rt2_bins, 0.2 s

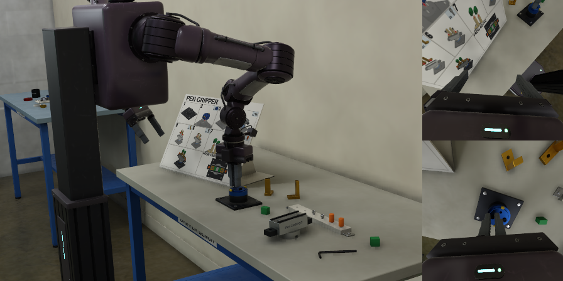R 376 -8 62, 0 0 -100, 39 -92 0, 9. L 277 393 155, 37 -45 -82, -77 -64 0, 110. Base. Camera -551 -1636 621, 45 86 -22, 88 -47 -5

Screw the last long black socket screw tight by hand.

0 128 128 128 128 128 43 254 128 128 128 128 128 128 0 128 128 128
